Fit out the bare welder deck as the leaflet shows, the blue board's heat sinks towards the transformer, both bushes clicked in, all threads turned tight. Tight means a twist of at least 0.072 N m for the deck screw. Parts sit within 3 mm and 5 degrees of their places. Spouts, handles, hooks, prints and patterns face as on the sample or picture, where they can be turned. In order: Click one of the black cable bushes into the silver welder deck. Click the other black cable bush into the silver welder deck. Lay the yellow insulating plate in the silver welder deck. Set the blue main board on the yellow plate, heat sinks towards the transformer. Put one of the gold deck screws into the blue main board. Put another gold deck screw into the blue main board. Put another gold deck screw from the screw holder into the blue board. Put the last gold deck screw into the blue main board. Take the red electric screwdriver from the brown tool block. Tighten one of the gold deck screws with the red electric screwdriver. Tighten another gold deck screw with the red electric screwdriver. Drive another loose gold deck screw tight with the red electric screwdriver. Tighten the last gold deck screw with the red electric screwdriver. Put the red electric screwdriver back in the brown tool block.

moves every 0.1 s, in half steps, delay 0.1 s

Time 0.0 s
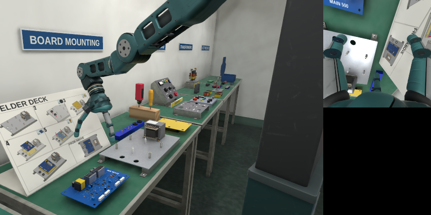C515 R442588455500600500425500566148t500416653i573542653m427542653e478505430

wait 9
R500500500500498500500
R499500502500490500500t500506500i495497500m505497500
R497500501502482501500t500512500i490494500m510494500
R496502502502472501500t500511500i490494500m510494500
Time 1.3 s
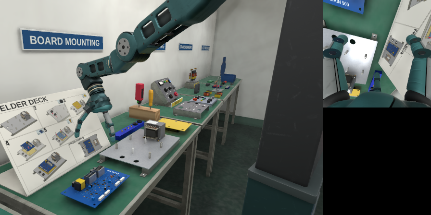C515 R442588455500600500422500563143t500420653i569540653m431540653e477504430

R496502502502464504500t500508500i491495500m509495500
R493500503502462504500t500506500i491495500m509495500
R497502501502462501500t500505500i491495500m509495500
R496500502502460501500t500506500i491495500m509495500
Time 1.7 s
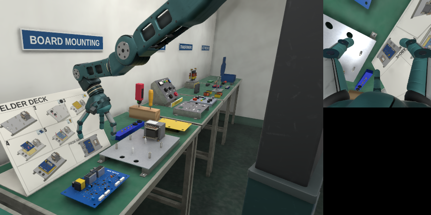C515 R441588456497600501409497541116t500432653i557533653m443533653e477506427

R497502501502460501500t500507500i491495500m509495500
R499500502503462499500t500508500i490494500m510494500
R499498502503462499500t500508500i490494500m510494500
R501500498503460499500t500508499i490494497m510494497
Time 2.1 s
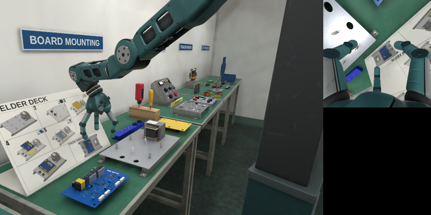C515 R441588456497600502401497513092t500441653i545526653m455526653e478509424

R502500497501460498500t500508500i490494492m510494492
R504498493501462498500t500508500i490494488m510494488
R505496491501462498500t500510497i489494487m511494487
R510496487499464497500t500512492i492495492m508495492
